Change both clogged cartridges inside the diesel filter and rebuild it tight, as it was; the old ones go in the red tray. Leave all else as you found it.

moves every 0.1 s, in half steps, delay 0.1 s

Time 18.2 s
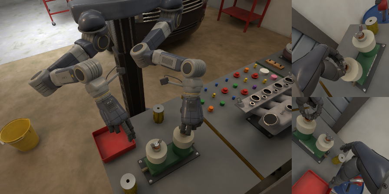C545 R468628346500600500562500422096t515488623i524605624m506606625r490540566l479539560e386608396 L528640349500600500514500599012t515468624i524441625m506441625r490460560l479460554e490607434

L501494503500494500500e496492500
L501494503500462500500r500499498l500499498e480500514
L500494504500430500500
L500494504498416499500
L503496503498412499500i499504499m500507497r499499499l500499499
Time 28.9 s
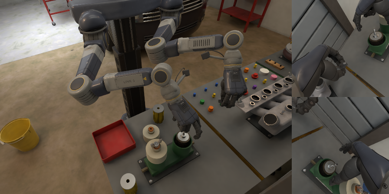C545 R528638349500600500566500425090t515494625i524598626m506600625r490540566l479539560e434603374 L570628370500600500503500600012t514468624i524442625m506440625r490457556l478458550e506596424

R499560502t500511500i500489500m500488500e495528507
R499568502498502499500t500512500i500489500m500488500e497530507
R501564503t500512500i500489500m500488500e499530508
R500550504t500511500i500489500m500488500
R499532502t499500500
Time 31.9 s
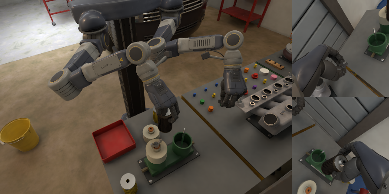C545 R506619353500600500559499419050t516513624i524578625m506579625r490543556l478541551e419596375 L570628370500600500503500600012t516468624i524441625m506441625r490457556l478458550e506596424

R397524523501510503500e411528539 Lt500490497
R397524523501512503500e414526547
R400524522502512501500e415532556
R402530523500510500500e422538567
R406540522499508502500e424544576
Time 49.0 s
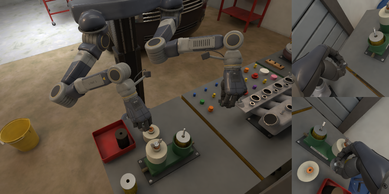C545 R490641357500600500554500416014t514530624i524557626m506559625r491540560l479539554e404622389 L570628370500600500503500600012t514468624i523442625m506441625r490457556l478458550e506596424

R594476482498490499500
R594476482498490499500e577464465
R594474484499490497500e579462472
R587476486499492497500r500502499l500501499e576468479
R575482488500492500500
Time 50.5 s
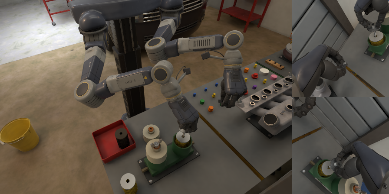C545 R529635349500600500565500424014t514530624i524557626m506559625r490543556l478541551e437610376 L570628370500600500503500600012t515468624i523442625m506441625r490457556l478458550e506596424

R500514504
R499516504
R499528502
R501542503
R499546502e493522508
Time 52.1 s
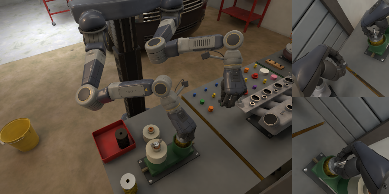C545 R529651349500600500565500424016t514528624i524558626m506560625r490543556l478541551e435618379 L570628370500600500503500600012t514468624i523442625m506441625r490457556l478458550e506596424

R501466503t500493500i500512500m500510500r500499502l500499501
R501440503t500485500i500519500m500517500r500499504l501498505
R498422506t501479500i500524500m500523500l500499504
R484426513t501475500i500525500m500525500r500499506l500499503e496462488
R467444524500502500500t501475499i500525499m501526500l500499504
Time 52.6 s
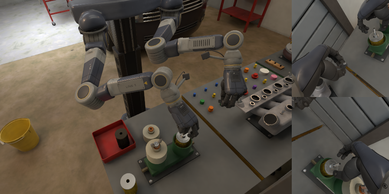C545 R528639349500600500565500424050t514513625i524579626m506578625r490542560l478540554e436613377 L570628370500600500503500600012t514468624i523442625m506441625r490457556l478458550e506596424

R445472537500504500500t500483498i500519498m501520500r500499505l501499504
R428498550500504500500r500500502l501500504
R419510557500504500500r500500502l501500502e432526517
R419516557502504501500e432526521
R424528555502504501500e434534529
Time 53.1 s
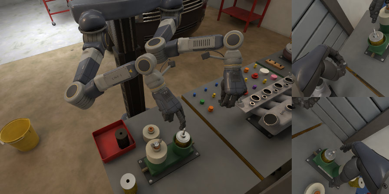C545 R513633360501600499563499422096t515488623i524606624m507606626r490541565l479539559e424614378 L570628370500600500503500600012t514468624i523442625m506441625r490457556l478458550e506596424

R429542552502504501500
R444562541501504503500
R461580530
R478592518e461552552
R492596510500500500500e471546549
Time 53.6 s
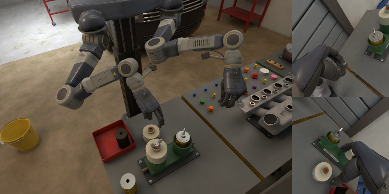C545 R496647372500600500560500420096t515488623i524606624m507606626r490541566l479539560e407627390 L570628370500600500503500600012t514468624i523442625m506441625r490457556l478458550e507596424

R498592506e481540544 Lt502489497m500506498
R501584503e488534538
R501564503e492524527
R500542504
R499520502
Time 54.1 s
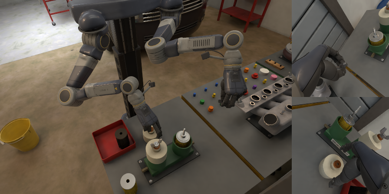C545 R495671373500600500560500420096t515488623i524606624m507606626r490541566l479539560e402637401 L570628370500600500503500600012t514468624i523442625m506441626r490457556l478458550e507596424

hold
hold
hold
hold
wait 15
R501510503t500508501i500494501m500497499
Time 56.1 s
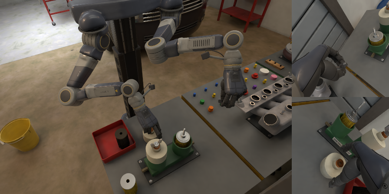C545 R495673372500600500560500420096t515488623i524606624m507606626r490541566l479539560e402638402 L570628370500600500503500600012t514468624i523442625m506441626r490457556l478458550e507596424

R499520502t500517501i500485501m500488499
R500524500t500516501i500486501m500488500
R502522501t500513500i500488500m500487500
R501514503t500500501i500501500m500487500
Rt500508500i499497500m500499500
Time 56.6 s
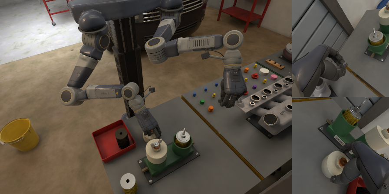C545 R495678372500600500560500420078t515500624i524593625m507594625r490541566l479539560e401639404 L570628370500600500503500600012t514468624i523442625m506441626r490457556l478458550e507596424

Rt501518500i499493500m500496500r500500497l500501498
R499500502t501528499i499489501m500494500l501500497
R499486502t501527499i499488501m500490500r500500497
R500468500t501527499i499487501m500489500r500500497l501500497
R501442503t501525499r500500497e508478473
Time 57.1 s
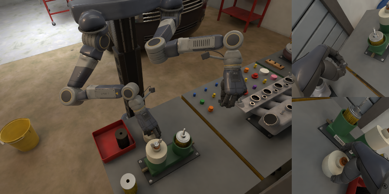C545 R495677372500600500560500420076t515503624i524594625m507594625r490541563l480539557e401640404 L570628370500600500503500600012t514468624i523442625m506441626r490457556l478458550e507596424

R502422505m499488499r500500497l500500498e510470463
R501404503r500500497l500500498e516464457
R501396503e519458454 Li500503499m500506497
R501396503m500488499r500501497l500501498e523452451
R506398500e528448449
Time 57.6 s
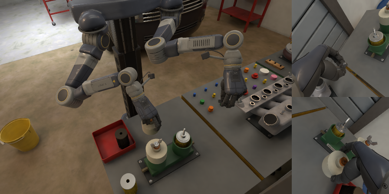C545 R495654372500600500560500420076t515502624i524593625m506594625r490540559l479539553e404631395 L570628370500600500503500600012t514468624i523442625m506441625r490457556l478458550e506596424

R518402492e537442446
R530408482r499501499l500501499e549440448
R547422471500498500500e554444454
R563438462500496500500e560448460
R573456453500496500500r500501499l500501499e570454468
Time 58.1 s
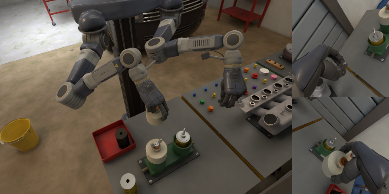C545 R503630366500600500561500421076t515502624i524593625m506594625r490542557l478541552e415616381 L570628370500600500503500600012t515468624i524442625m506441625r490457556l478458550e506596424

R579470449498494499500e569464477
R579480449498494499500e564470483
R571488452e562476489
R557506462498498499500e546492496
R542528473498498499500e532506501
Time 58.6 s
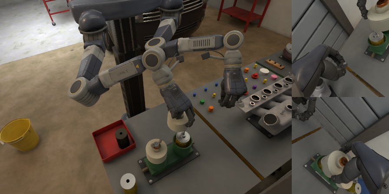C545 R523624352500600501564501424076t515502624i524593625m506594625r490543556l478542551e433606375 L570628370500600500503500600012t515468624i524442625m506441625r490457556l478458550e506596424

R525550486e513522505
R511562493e501534509
R503554499e495532509
R500538500e495522507
R499518502
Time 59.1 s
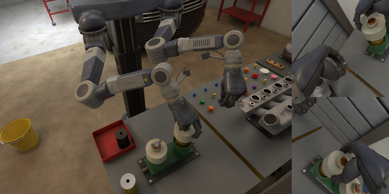C545 R528638349500600500565500424076t515502624i524593625m506594625r490543556l478542551e437611376 L570628370500600500503500600012t515468624i524442625m506441625r490457556l478458550e506596424

hold
hold
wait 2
R498504506
R496510509
R497514507
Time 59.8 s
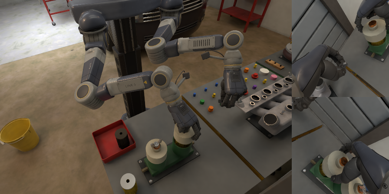C545 R528641349500600500565500424076t515502624i524593625m506594625r490543556l478542551e436613377 L570628370500600500503500600012t515468624i524442625m506441625r490457556l478458550e506596424

R498518506
R500528504
R501534503500498500500
R501530503
R499520504
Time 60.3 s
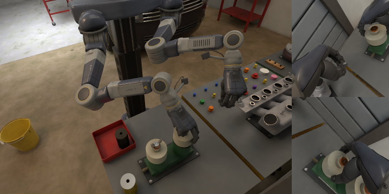C545 R528648350500600500565500424076t515502624i524593625m506594625r490543556l478542551e435618379 L570628370500600500503500600012t515468624i524442625m506441625r490457556l478458550e506596424

R499508504
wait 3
R501502503t500513500i500493500m500494500
Rt500501500i500500501m500500501
Rt500499500i500502500m500502500
R499500502t500498500i500503500m500503500
R499484502t500497501i500503500m500504500
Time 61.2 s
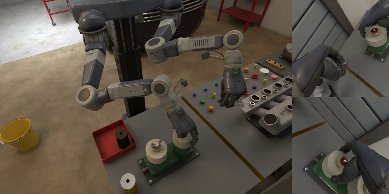C545 R528651350500600500566500424080t515500624i524595626m506595626r490543556l478542551e435619379 L570628370500600500503500600012t515468624i524442625m506441625r490457556l478458550e506596424

R499462502t500491500i500507500m500507500r500499502l500499501e506476489
R500436504t500488499i500509499m500509500r500497503l501497503e510460485
R499416504r500498506l501498505e510454485 L497498503500498500500
R480418503500502500500r500499504e496460488 L484500496500496500500
R456432503500504500500t501500500r500500503l500500502 L469502486500492500500
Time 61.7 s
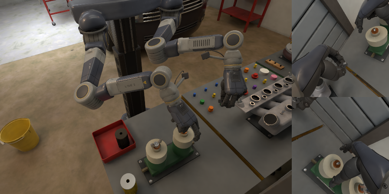C545 R528638350500600500566500424096t515488623i524605625m506605625r490540559l479539554e436612377 L570628370500600500502500600012t515468624i524442625m506441625r490457556l478458550e506596424

R427458500500506500500r500500502l500500502 L445504475499486497500
R404482498500508500500r500500502 L423506465499480497500e440514529
R394494497500510500500r500500502 L413508459500476500500e439512532
R394494499500510500500r500500502l500500502 L409508457500474500500e448514532
R397494500499508502500r500500502 L410508455500476500500e454516532
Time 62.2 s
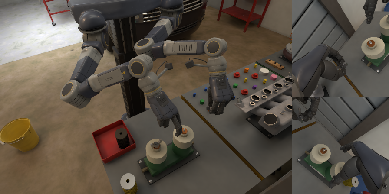C545 R507628349501600500560499420096t515488623i524606624m506606625r490540564l478539557e421611378 L554630362500600500487500599012t515468624i524442625m506441625r490457556l478458550e493599430

R400494499501508503500r500500502 L412508456498476499500e464514527
R400494499502510501500l501500501 L417510460498476499500e472514524
R397494500500510500500 L425512466499478502500
R397494500499508502500e431514547 L453520478499486502500
R398494498501508503500e437510549 L479526492
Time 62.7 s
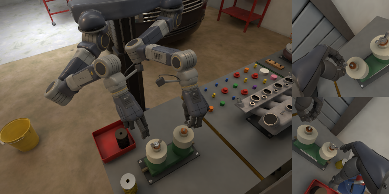C545 R479627348501600500553499415096t515488623i524606624m506606625r490540566l479539559e400617389 L530633350500600500466500594012t515468624i524442625m506441625r490457556l478458550e483603438

R400494499501510503500e442514553 L496518500
R401494501500510500500e449514556
R404492500500508500500e454512553
R411494499499508502500e465510549
R438508500e479514539
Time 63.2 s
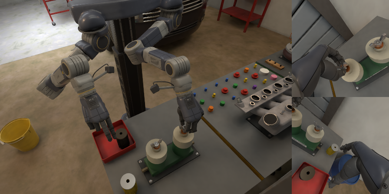C545 R451626348500600500546500411096t515488623i524606624m506606625r490540566l479539559e384620404 L527637349500600500463500593012t515468624i524442625m506441625r490457556l478458550e483605439

R467518503500502500500 L501498503500498500500
R489514502
hold
hold
hold
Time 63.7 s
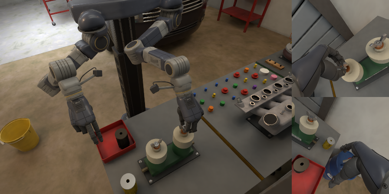C545 R441628347500600500544500410096t515488623i524606624m506606625r490540566l479539559e381623410 L527637349500600500463500593012t515468624i524442625m506441625r490457556l478458550e483605439

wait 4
L500496504
hold
hold
hold
L503502503i499504499
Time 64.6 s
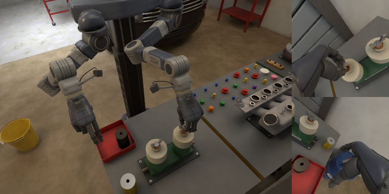C545 R441628347500600500544500410096t515488623i524606624m506606625r490540566l479539559e381623410 L527637349500600500463500593012t515468624i524442625m506441625r490457556l478458550e483605439

L503506503
L503508503
L503510503t500488496
L500510504
L500508504
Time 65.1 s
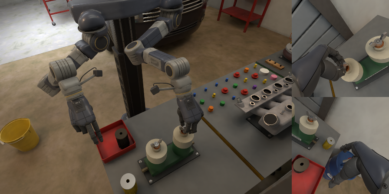C545 R441628347500600500544500410096t515488623i524606624m506606625r490540566l479539559e381623410 L528639349500600500463500593012t514468624i524442625m506440625r490457556l478458550e483606439

L501506503500512500500
L503504503500550500500e523512485
L503502503500586500500
L501502503500602500500
L501502503499596502500
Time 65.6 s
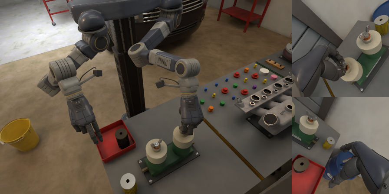C545 R441628347500600500544500410096t515488623i524606624m506606625r490540566l479539559e381623410 L528640349500600500506500600012t515468624i524441625m506440625r490457556l478458550e487608436

L501500503499558502500
L501500503499520502500
L500500504500504500500
hold
Lt499492498i499504499m500504499
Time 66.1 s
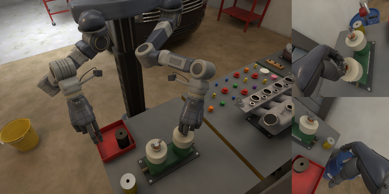C545 R441628347500600500544500410096t515488623i524606624m506606625r490540566l479539559e381623410 L528640349500600500541500591012t516468624i524441626m506441625r490457556l478458550e496605430

Lt500498500i500501500m500501500
L501500503t500501500i500499500m500499500
Lt500502500i500498500m500498500
Lt500503500i500497500m500497500
Lt500504500i500495500m500495500
Lt500513500i500486500m500487500r500500503l500501501
Lt499514500i500483500m500484500r500502506l501502505
